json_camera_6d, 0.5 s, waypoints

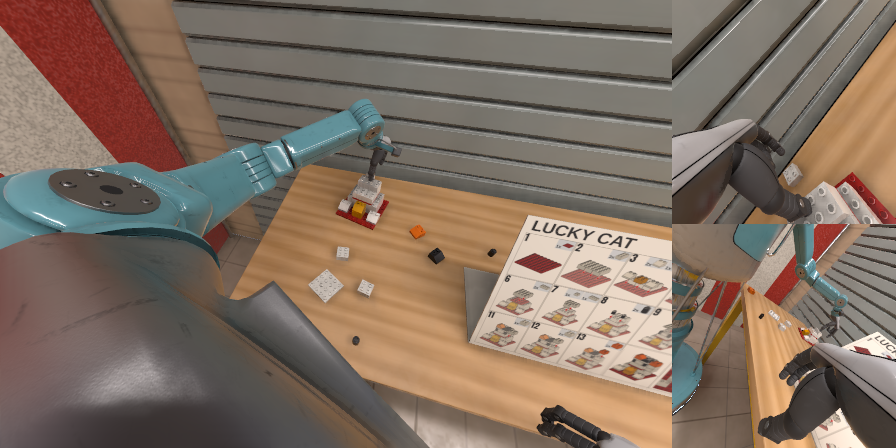R 354 348 372, -10 49 86, -57 -74 36, 60, tips 15 10 125, 21 84 126, 4 85 125. L 124 -168 743, -1 63 78, -47 68 -56, 45, tips 15 -6 125, 15 -89 125, 6 -44 74. Base. Head 45 52. Camera 586, 0 -62 -79
{"right": {"position": [0.354, 0.348, 0.372], "rotation": [-0.819, 0.454, -0.351, -0.565, -0.743, 0.359], "gripper": 0.060, "thumb": [0.015, 0.010, 0.125], "index": [0.021, 0.084, 0.126], "middle": [0.004, 0.085, 0.125]}, "left": {"position": [0.124, -0.168, 0.743], "rotation": [0.884, 0.369, -0.288, -0.468, 0.682, -0.562], "gripper": 0.045, "thumb": [0.015, -0.006, 0.125], "index": [0.015, -0.089, 0.125], "middle": [0.006, -0.044, 0.074]}, "base": [0.000, 0.000, 0.000], "head": [0.786, 0.908]}

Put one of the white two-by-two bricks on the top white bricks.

{"right": {"position": [0.354, 0.347, 0.372], "rotation": [-0.819, 0.454, -0.351, -0.565, -0.742, 0.359], "gripper": 0.060, "thumb": [0.015, 0.009, 0.125], "index": [0.021, 0.084, 0.126], "middle": [0.004, 0.085, 0.125]}, "left": {"position": [0.123, -0.178, 0.729], "rotation": [0.884, 0.370, -0.285, -0.467, 0.697, -0.544], "gripper": 0.047, "thumb": [0.015, -0.004, 0.124], "index": [0.015, -0.089, 0.125], "middle": [0.006, -0.044, 0.074]}, "base": [0.000, 0.000, 0.000], "head": [0.785, 0.909]}
